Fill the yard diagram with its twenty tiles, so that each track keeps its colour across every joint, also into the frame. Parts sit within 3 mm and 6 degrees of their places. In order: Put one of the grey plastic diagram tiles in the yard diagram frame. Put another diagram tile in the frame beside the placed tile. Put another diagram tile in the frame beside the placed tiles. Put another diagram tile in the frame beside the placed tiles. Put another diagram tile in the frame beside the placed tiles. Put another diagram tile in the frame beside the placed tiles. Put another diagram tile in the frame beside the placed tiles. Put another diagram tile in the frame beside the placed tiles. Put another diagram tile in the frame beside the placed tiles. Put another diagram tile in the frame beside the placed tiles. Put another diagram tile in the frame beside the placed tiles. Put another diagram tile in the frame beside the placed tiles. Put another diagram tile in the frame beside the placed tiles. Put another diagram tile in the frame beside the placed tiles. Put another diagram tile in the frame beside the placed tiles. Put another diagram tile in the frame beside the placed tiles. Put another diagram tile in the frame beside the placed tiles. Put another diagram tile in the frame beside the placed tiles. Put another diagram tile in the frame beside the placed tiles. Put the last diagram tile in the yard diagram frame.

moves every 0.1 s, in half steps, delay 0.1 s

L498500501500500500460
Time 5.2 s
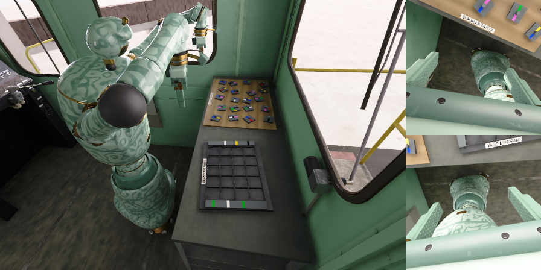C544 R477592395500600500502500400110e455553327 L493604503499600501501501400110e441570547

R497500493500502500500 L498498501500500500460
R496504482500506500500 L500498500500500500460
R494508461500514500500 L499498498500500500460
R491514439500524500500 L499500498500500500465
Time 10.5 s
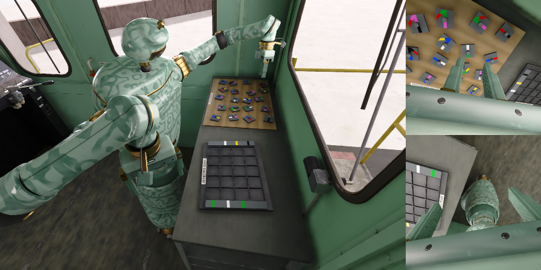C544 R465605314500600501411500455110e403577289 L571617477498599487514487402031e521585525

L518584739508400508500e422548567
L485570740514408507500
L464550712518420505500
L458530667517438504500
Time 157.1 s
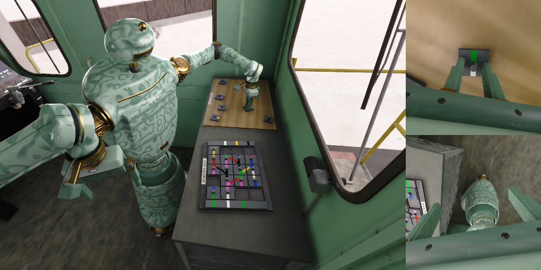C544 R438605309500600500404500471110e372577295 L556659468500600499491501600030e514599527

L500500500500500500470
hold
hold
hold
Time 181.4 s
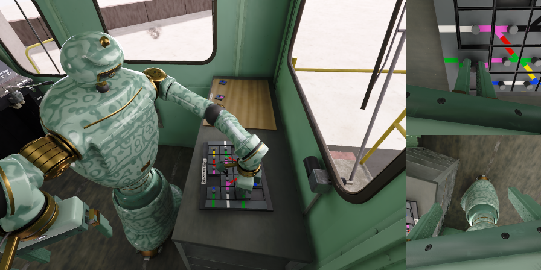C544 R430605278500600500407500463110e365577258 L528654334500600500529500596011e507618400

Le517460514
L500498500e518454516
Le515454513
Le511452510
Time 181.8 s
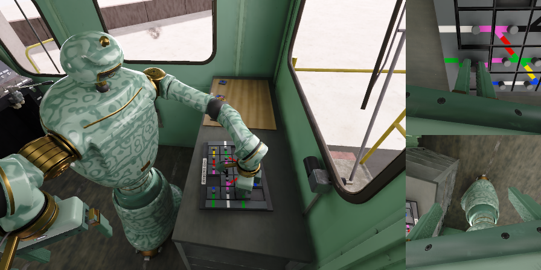C544 R430605278500600500407500463110e365577258 L528654334500600500529500596011e510611403

Le508450509
Le505450507
hold
L500496500
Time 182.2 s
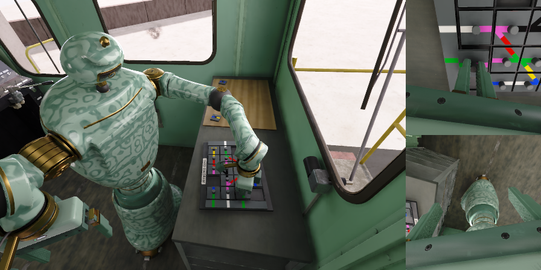C544 R430605278500600500407500463110e365577258 L528654334500600500529500596011e512600404

hold
hold
L500506504499502498500
L500512509
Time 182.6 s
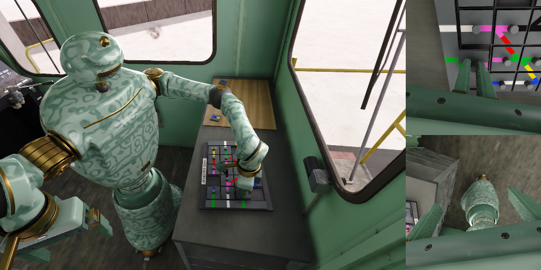C544 R430605278500600500407500463110e365577258 L528654334499600500529500596011e512599404

L501516506
L499514503
L498512501
L500510500
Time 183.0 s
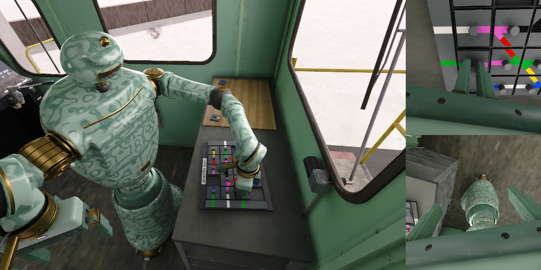C544 R430605278500600500407500463110e365577258 L528658335500600500530500596011e512601405

hold
hold
hold
L501498502500500500519
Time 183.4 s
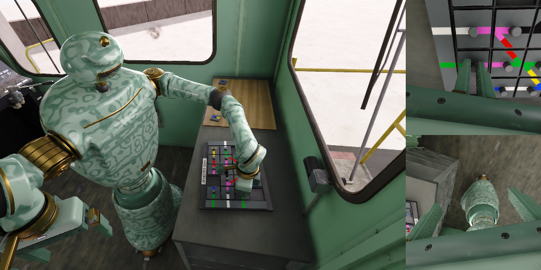C544 R430605278500600500407500463110e365577258 L528659335500600500530500596011e512602405

hold
hold
hold
L498492501
L498480501e501482502
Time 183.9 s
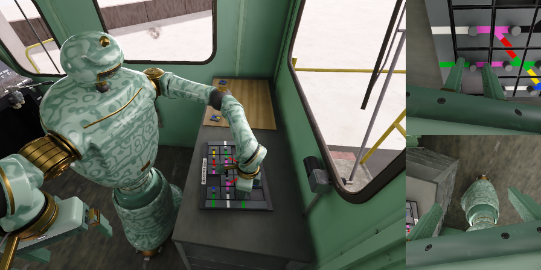C544 R430605278500600500407500463110e365577258 L528659335500600500530500595030e512602405

L498468516500498500500
L500460544500492500500
L500464574500480500500
L500478598500468500500
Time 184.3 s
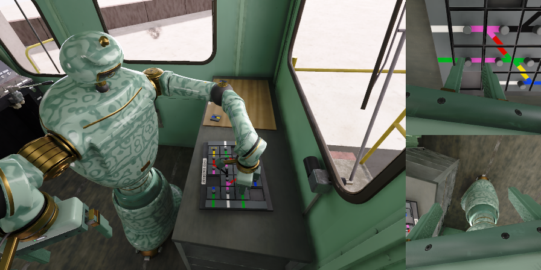C544 R430605278500600501407500463110e365577258 L528653339500600500527500596030e514597410

L498490610501460502500
L498496615501456502500
L499500616501456502500
L499500616501456502500
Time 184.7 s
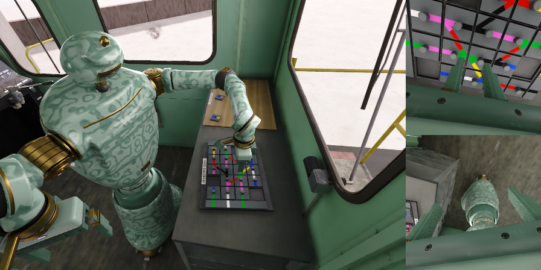C544 R430605278500600501407500463110e365577258 L528650361501600500500500600030e519594433

L499500616501456502500
L497500617501456502500
L499500616501456502500
L499500616501456502500
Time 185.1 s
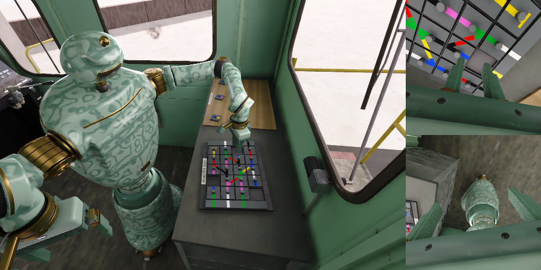C544 R430605278500600501407500463110e365577258 L528650382500600499473501596030e517592457

L499500616503456501500
L499500616503456501500
L499500616501456502500
L499500616501456502500
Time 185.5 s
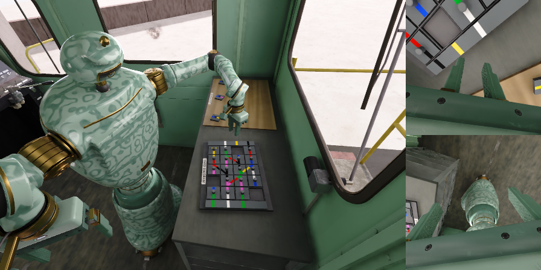C544 R430605278500600501407500463110e365577258 L528650406501600499444501583030e507593479

L499500616503456501500
L499500616503456501500
L499500616500456500500
L500500618500456500500
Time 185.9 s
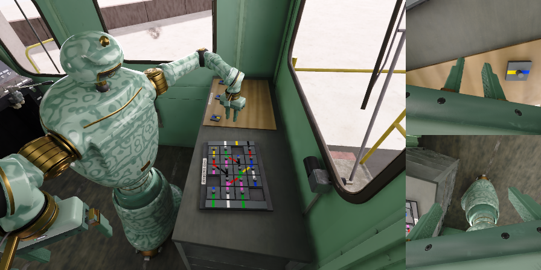C544 R430605278500600501407500463110e365577258 L527650434500600500418500557030e492596497

L498500619503456501500
L499500616503456501500e426520541
L499500616502456499500e429522533
L499500616500456500500e433520527
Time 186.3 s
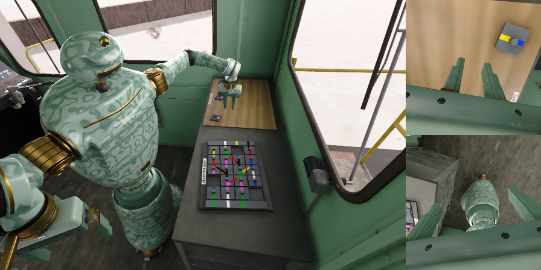C544 R430605278500600501407500463110e365577258 L527650458500600500404500528030e475599508

L499500616500456500500e441512519
L499500616503456501500e450512515
L498500615503456501500e455510511
L500500614502458499500e466508508
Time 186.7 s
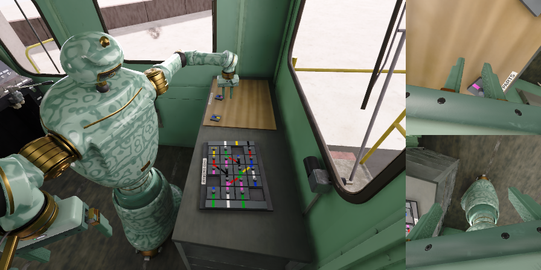C544 R430605278500600500407500463110e365577258 L527650483500600500400500496030e462603513

L499500616502458499500e474506505
L499498616500456500500e482500504
L499500616500456500500e492504501
L500498614502456499500
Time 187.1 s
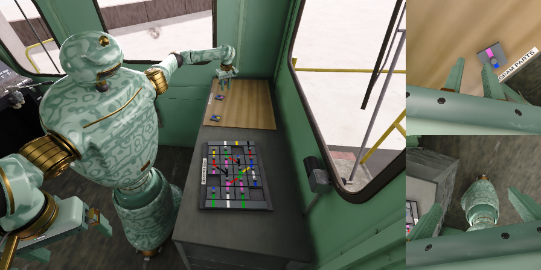C544 R430605278500600500407500463110e365577258 L527650504500600500405500469030e455604514

L500498614502456499500
L501500616502456499500
L501504611502456499500e531498495
L500508600503456501500e535500491
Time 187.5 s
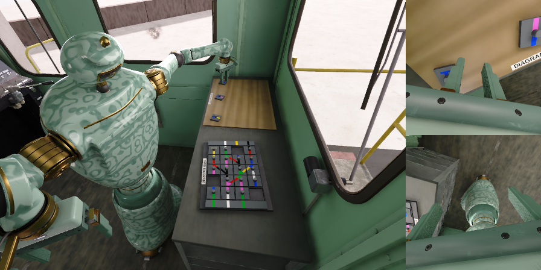C544 R430605278500600500407500463110e365577258 L526650531500600499423500437030e457603514

L501514576503464501500
L500518546502476499500
L501514522504486498500
hold
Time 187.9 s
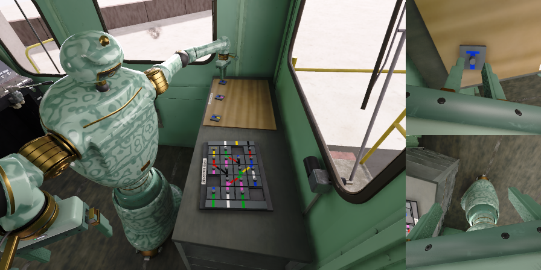C544 R430605278500600500407500463110e365577258 L526653547500600499441499419030e464603512

L501500502
L500500500500500500500
L500500500
hold
L499502498
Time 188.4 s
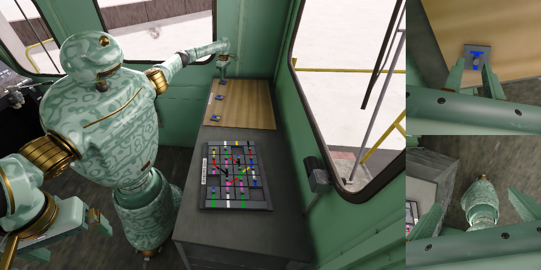C544 R430605278500600500407500463110e365577258 L526654548500600500444500417030e464603512

L498508495
L498514495
L498516496
L499516498
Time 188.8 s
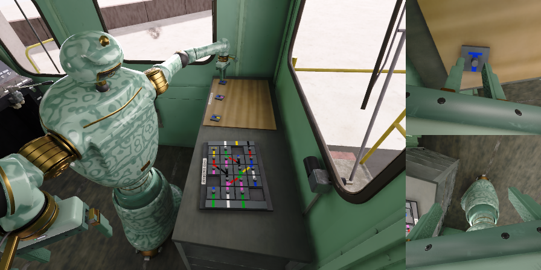C544 R430605278500600500407500463110e365577258 L526655548500600500444500417030e463603512

L497516499
L500510500
hold
L500500500
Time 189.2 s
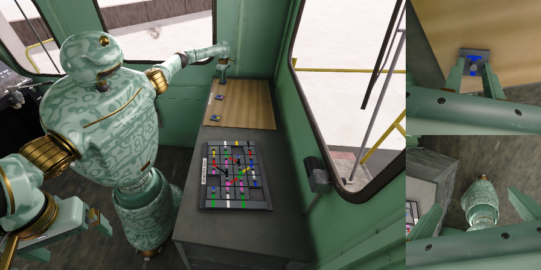C544 R430605278500600500407500463110e365577258 L526659547500600500444500417030e463604512

hold
L498500501500500500470
hold
hold
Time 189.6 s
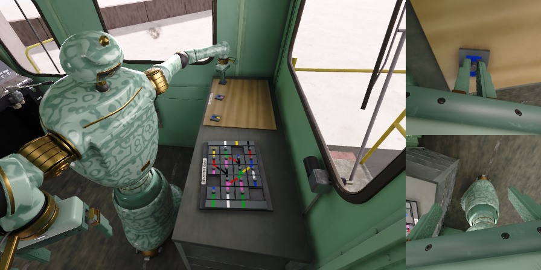C544 R430605278500600500407500463110e365577258 L526659547500600500443500418011e463604512

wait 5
L497500499
hold
hold
hold
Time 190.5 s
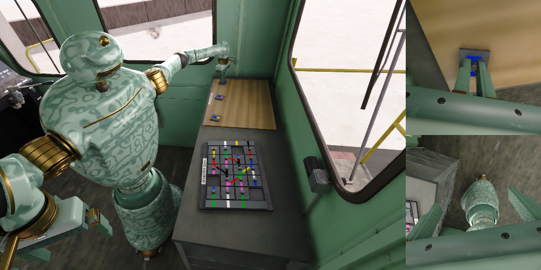C544 R430605278500600500407500463110e365577258 L526659547500600500443500418011e462604513

L500486500
L500472496
L501456473500502500500
L503448448500506500500
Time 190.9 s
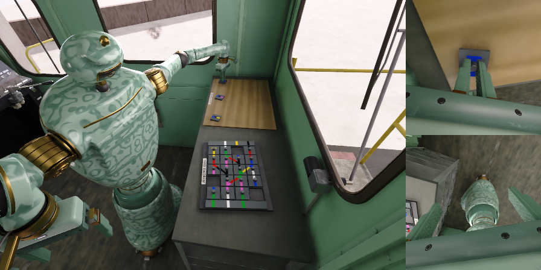C544 R430605278500600500407500463110e365577258 L526657547500600500444500417011e462603513

L504458420500512500500e476500506
L507476396498516501500
L508490385498518501500
L508496383498518501500
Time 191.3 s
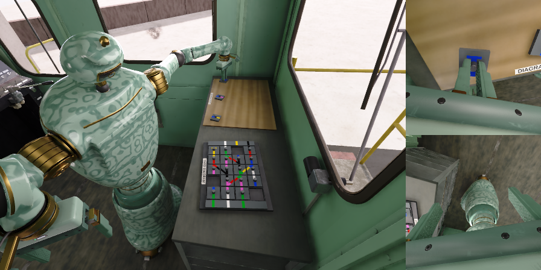C544 R430605278500600500407500463110e365577258 L527648531501600501438501422011e457603514

L508498383498518501500e506494499
L509500382498518501500e518500496
L509500382498518501500
L508500383498518501500
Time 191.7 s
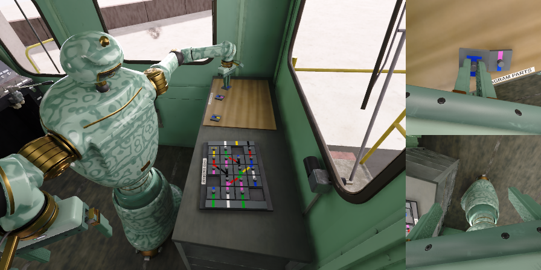C544 R430605278500600500407500463110e365577258 L529648507500600501428501431011e457601514

L509500380498518501500
L509500380498520501500
L509500380498520501500
L508500383498518501500
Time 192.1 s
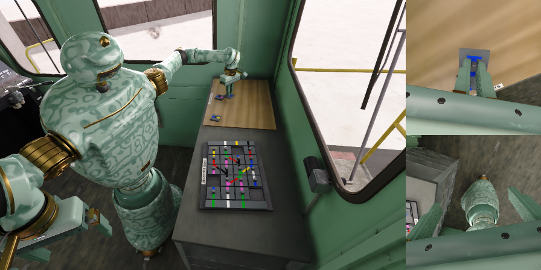C544 R430605278500600500407500463110e365577258 L531648482500600501419501441011e465599512

L508498383498518501500
L508498383498518501500
L508500383497518499500
L508500385497518499500
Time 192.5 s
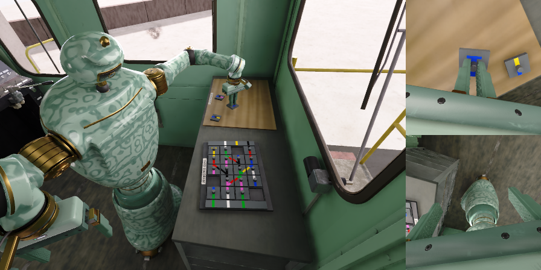C544 R430605278500600500407500463110e365577258 L532648457500600501412500452011e480597506

L507498386500518500500e578490444
L508498385500518500500
L508496385499518498500
L507500386498518501500
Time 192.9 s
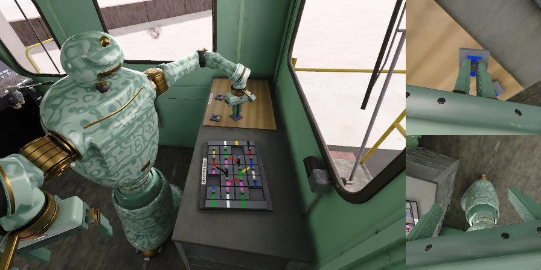C544 R430605278500600500407500463110e365577258 L534648433500600501406500465011e496595493

L507500386498518501500
L508498385498518501500
L508498385497518499500
L508498385499518498500
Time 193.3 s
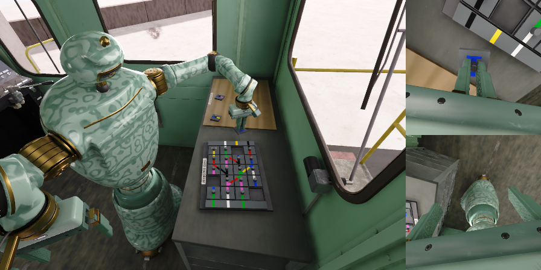C544 R430605278500600500407500463110e365577258 L536648408499600501403499477011e510594475

L507500386499518498500
L507500386497518499500
L509498387497518499500
L509498387498518501500
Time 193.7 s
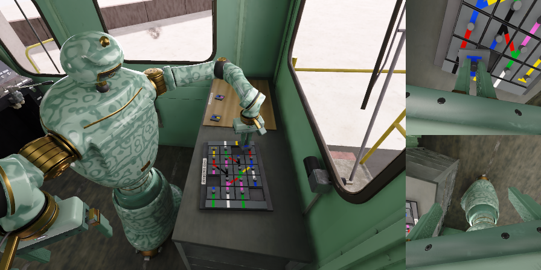C544 R430605278500600500407500463110e365577258 L538648383500600501400500490011e518594452

L508498385500518500500
L508500385499518498500
L509500387497518499500
L508504389497518499500
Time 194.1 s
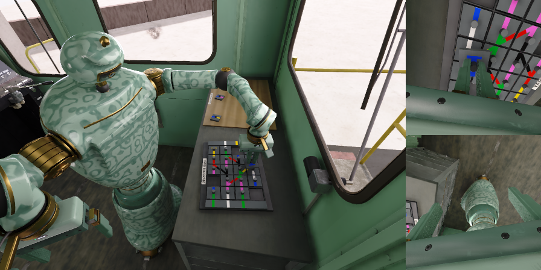C544 R430605278500600500407500463110e365577258 L539648362499600501400499502011e519594427

L508512398497518499500
L508522414499516498500
L505528447499512498500
L504526479499508498500
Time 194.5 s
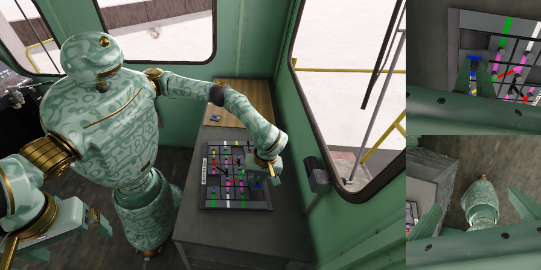C544 R430605278500600500407500463110e365577258 L541650337499600501401499517011e511597402

L504516498497504499500
hold
hold
hold
